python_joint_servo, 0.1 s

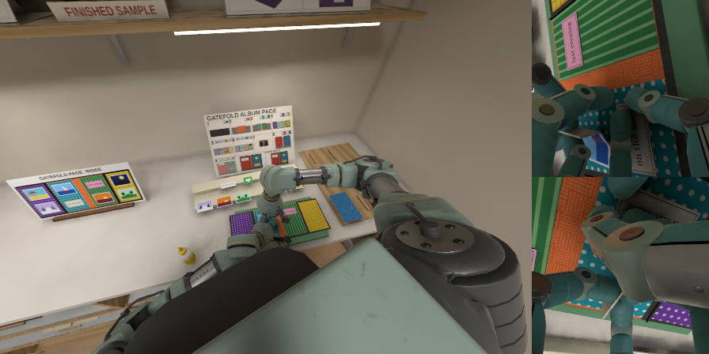R joints 48 48 -74 115 88 -97 27, 399 -210 36, 4 9 -99, 40 91 10, 0, tips 0 -9 131, 5 5 131, -6 5 131. L joints 29 4 -78 103 35 -72 102, 339 -211 33, 30 -64 -71, -93 -4 -36, 13, tips 0 14 146, 13 -8 147, -12 -6 146. Torso joints 492. Base. Head -29 49. Camera 92 -38 685, 58 -31 -75, -48 -88 0
right.servo_j([0.829, 0.837, -1.283, 2.006, 1.538, -1.695, 0.475])
right.gripper.move(0.000)
right.move_thumb(0.000, -0.009, 0.131)
right.move_index(0.005, 0.005, 0.131)
right.move_middle(-0.006, 0.005, 0.131)
left.servo_j([0.513, 0.072, -1.369, 1.805, 0.607, -1.264, 1.775])
left.gripper.move(0.013)
left.move_thumb(0.000, 0.014, 0.146)
left.move_index(0.013, -0.008, 0.147)
left.move_middle(-0.012, -0.006, 0.146)
torso.move(0.492)
base.move(0.000, 0.000, 0.000)
head.move(-0.498, 0.850)

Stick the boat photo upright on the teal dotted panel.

right.servo_j([0.829, 0.837, -1.282, 2.005, 1.540, -1.694, 0.472])
right.gripper.move(0.003)
right.move_thumb(0.000, 0.005, 0.120)
right.move_index(-0.011, -0.006, 0.116)
right.move_middle(0.010, -0.006, 0.116)
left.servo_j([0.508, 0.070, -1.376, 1.782, 0.600, -1.252, 1.770])
left.gripper.move(0.029)
left.move_thumb(0.000, 0.027, 0.151)
left.move_index(0.014, -0.007, 0.146)
left.move_middle(-0.026, -0.006, 0.150)
